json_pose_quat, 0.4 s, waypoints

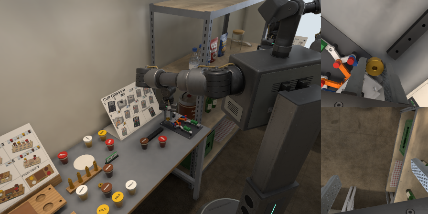R 398 -301 477, 0 -1 -100, 63 78 0, 110. L 506 293 118, -1 0 -100, 51 86 0, 26. Base. Camera -587 713 983, 79 -27 -55, -33 -95 -1
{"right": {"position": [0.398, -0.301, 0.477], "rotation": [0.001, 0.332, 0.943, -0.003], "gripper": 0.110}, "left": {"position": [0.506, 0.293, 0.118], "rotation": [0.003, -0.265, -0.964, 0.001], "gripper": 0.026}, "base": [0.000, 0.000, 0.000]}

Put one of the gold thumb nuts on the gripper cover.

{"right": {"position": [0.399, -0.301, 0.477], "rotation": [-0.001, 0.332, 0.943, -0.003]}, "left": {"position": [0.592, 0.266, 0.095], "rotation": [-0.002, -0.018, -1.000, -0.001], "gripper": 0.015}}
